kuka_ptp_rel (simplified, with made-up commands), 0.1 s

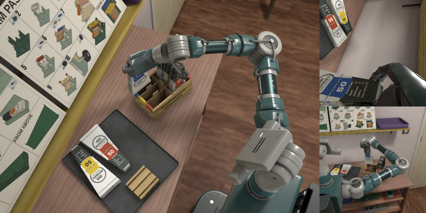R joints 102 66 -84 108 78 -54 -38, 613 -240 360, 67 -32 -67, 38 92 -6, 44, tips 15 19 124, 24 79 125, 6 78 124, -10 43 56, -22 42 51. Torso joints 689. Base. Camera 175 280 1317, 25 -38 -89, -87 -49 -4

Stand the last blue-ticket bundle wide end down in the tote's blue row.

PTP_REL {A1 -0.53, A2 0.33, A3 0.12, A4 -1.38, A5 0.19, A6 0.83, A7 -1.82}
GRIP(29.8)
